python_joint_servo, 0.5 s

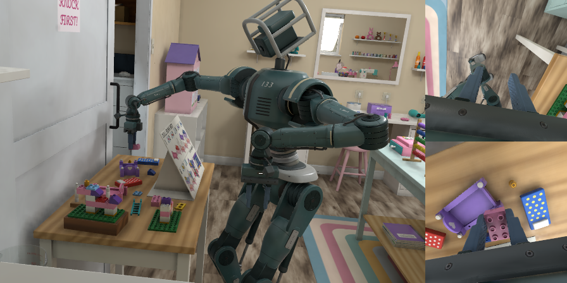R joints 85 75 -106 74 -86 70 -146, 424 -555 113, -1 -1 -100, -59 -80 1, 30. L joints 68 83 -85 132 -103 80 108, 304 325 153, -1 1 -100, 85 -53 -1, 42. Torso joints 426. Base. Camera 1020 1299 638, -47 -85 -24, -88 47 8
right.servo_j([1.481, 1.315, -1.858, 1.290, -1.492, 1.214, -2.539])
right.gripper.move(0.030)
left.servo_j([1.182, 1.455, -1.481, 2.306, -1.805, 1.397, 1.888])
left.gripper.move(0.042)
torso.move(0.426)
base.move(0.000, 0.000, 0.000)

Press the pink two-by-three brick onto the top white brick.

right.servo_j([1.576, 1.343, -1.804, 1.444, -1.546, 1.355, -2.319])
right.gripper.move(0.000)
